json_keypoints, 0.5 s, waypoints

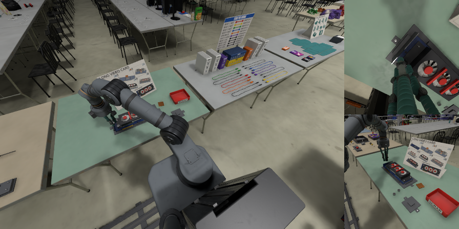R 601 309 93, 0 0 -100, 99 -12 0, 19. Base. Camera 5 135 800, 53 -28 -81, -46 -89 0
{"arm": {"points": [600.3, 308.7, 212.9, 581.4, 311.3, 92.8, 619.7, 306.5, 92.9]}, "base": [0.0, 0.0, 0.000]}

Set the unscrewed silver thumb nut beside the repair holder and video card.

{"arm": {"points": [522.6, 329.4, 184.2, 515.4, 342.2, 64.2, 528.9, 316.5, 64.2]}}
